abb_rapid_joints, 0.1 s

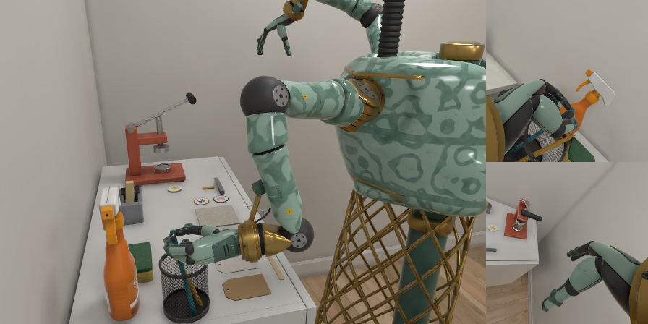R joints 152 43 61 93 108 79 -137, 417 -184 376, 0 0 -100, 100 0 0, 81, tips 13 -10 103, 18 89 104, 3 90 105. L joints 127 63 -54 113 -41 100 102, 261 506 149, 99 -6 -10, -5 -99 10, 0, tips 14 -28 91, 16 -43 91, 6 -37 55. Torso joints 685. Camera -107 905 482, 47 -81 -36, -86 -50 0
T_ROB_R: MoveAbsJ [152.3,42.8,61.5,92.5,108.1,79.0,-136.6], vmax, fine, tool0;
T_ROB_R: g_MoveTo 80.6;
T_ROB_R: Set_thumb [12.6,-10.3,103.3];
T_ROB_R: Set_index [17.8,89.0,104.3];
T_ROB_R: Set_middle [3.4,89.6,105.3];
T_ROB_L: MoveAbsJ [127.2,63.4,-54.4,113.2,-41.1,100.1,101.7], vmax, fine, tool0;
T_ROB_L: g_MoveTo 0.0;
T_ROB_L: Set_thumb [14.5,-27.9,91.0];
T_ROB_L: Set_index [16.2,-42.6,91.4];
T_ROB_L: Set_middle [5.6,-36.9,54.7];
Set_torso [685.2];

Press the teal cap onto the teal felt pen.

T_ROB_R: MoveAbsJ [152.3,42.8,61.4,92.5,108.1,79.0,-136.7], vmax, fine, tool0;
T_ROB_L: MoveAbsJ [127.1,64.4,-54.3,112.6,-41.6,100.9,101.9], vmax, fine, tool0;
T_ROB_L: g_MoveTo 0.2;
T_ROB_L: Set_thumb [14.7,-32.7,88.6];
T_ROB_L: Set_index [17.0,-39.0,89.0];
T_ROB_L: Set_middle [5.5,-36.9,54.8];
